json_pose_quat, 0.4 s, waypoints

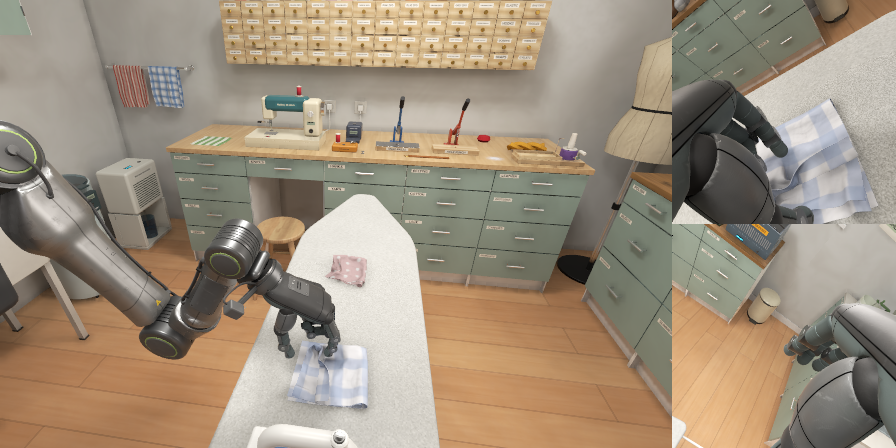R 709 44 1567, 0 0 -100, 100 0 0, 114, tips 18 -13 147, 25 124 148, 5 125 149, -15 125 145, -33 123 122. L 580 272 949, 0 0 -100, -98 -18 0, 34, tips 18 -20 148, 18 -92 149, 8 -52 89, -12 -48 79, -26 -47 71. Camera 686 -169 1469, -11 87 -48, 99 14 1
{"right": {"position": [0.709, 0.044, 1.567], "rotation": [0.000, 0.707, 0.707, -0.002], "gripper": 0.114, "thumb": [0.018, -0.013, 0.147], "index": [0.025, 0.124, 0.148], "middle": [0.005, 0.125, 0.149], "ring": [-0.015, 0.125, 0.145], "little": [-0.033, 0.123, 0.122]}, "left": {"position": [0.580, 0.272, 0.949], "rotation": [0.001, 0.770, -0.638, 0.001], "gripper": 0.034, "thumb": [0.018, -0.020, 0.148], "index": [0.018, -0.092, 0.149], "middle": [0.008, -0.052, 0.089], "ring": [-0.012, -0.048, 0.079], "little": [-0.026, -0.047, 0.071]}}

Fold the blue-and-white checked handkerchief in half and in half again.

{"left": {"position": [0.592, 0.275, 0.946], "rotation": [-0.002, 0.792, -0.611, 0.002], "gripper": 0.012, "thumb": [0.018, -0.035, 0.148], "index": [0.018, -0.074, 0.150], "little": [-0.025, -0.047, 0.071]}}
